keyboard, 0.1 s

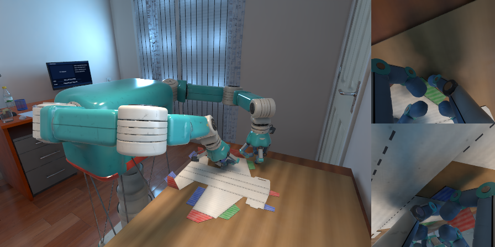R 146 407 641, 44 85 30, 47 -50 72, 0, tips 0 8 118, 19 0 91, 0 19 91, -19 0 91. L 264 399 645, 1 100 0, 99 -1 -14, 5, tips 0 0 123, 19 0 91, 0 -19 91, -19 0 91. Base. Camera 1220, -1 34 94, 100 3 0

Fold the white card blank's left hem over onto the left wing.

R> z22 thumb 0 -1 1 L> a4 w1 e1 z2
